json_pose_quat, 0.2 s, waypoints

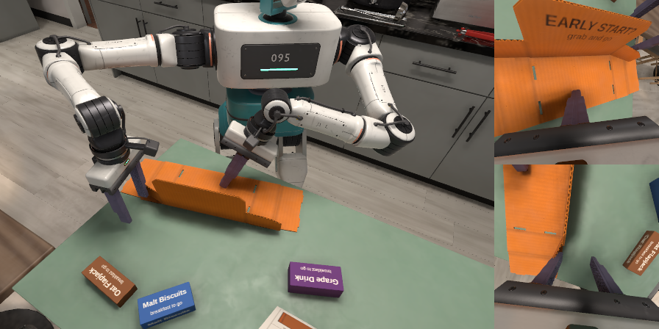R 412 -380 34, 1 0 -100, 94 -34 1, 69. L 341 -159 18, 5 -46 -89, -32 -85 42, 0. Base. Camera 856 -164 608, -70 9 -71, 10 99 2
{"right": {"position": [0.412, -0.380, 0.034], "rotation": [0.005, 0.819, 0.574, 0.003], "gripper": 0.069}, "left": {"position": [0.341, -0.159, 0.018], "rotation": [0.229, 0.960, -0.152, 0.060], "gripper": 0.000}, "base": [0.000, 0.000, 0.000]}

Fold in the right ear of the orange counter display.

{"right": {"position": [0.397, -0.370, 0.031], "rotation": [0.003, 0.818, 0.575, -0.002], "gripper": 0.099}, "left": {"position": [0.342, -0.158, 0.013], "rotation": [0.225, 0.961, -0.151, 0.061]}}
